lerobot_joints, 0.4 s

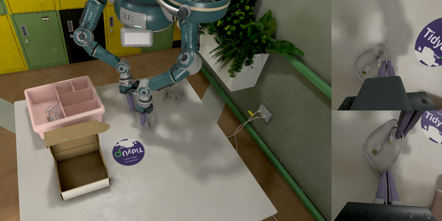R joints 43 13 -108 92 -158 53 39, 212 45 765, 19 32 -93, 91 -41 4, 3. L joints 66 29 -119 88 -115 51 -26, 287 141 778, 0 0 -100, 99 -17 0, 3. Torso joints 632. Camera 1058 471 1762, -66 -19 -72, -38 92 10
{"right_j1.pos": 42.6, "right_j2.pos": 13.3, "right_j3.pos": -108.3, "right_j4.pos": 92.1, "right_j5.pos": -157.6, "right_j6.pos": 53.0, "right_j7.pos": 38.5, "right_grip.pos": 3, "left_j1.pos": 66.5, "left_j2.pos": 28.6, "left_j3.pos": -119.1, "left_j4.pos": 88.0, "left_j5.pos": -115.0, "left_j6.pos": 51.4, "left_j7.pos": -26.0, "left_grip.pos": 4, "t1.pos": 632.5}

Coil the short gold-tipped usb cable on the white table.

{"right_j1.pos": 42.8, "right_j2.pos": 13.5, "right_j3.pos": -108.2, "right_j4.pos": 92.8, "right_j5.pos": -157.5, "right_j6.pos": 53.4, "right_j7.pos": 38.5, "right_grip.pos": 0, "left_j1.pos": 66.2, "left_j2.pos": 27.2, "left_j3.pos": -118.6, "left_j4.pos": 85.9, "left_j5.pos": -113.9, "left_j6.pos": 51.4, "left_j7.pos": -26.7, "left_grip.pos": 0, "t1.pos": 632.5}
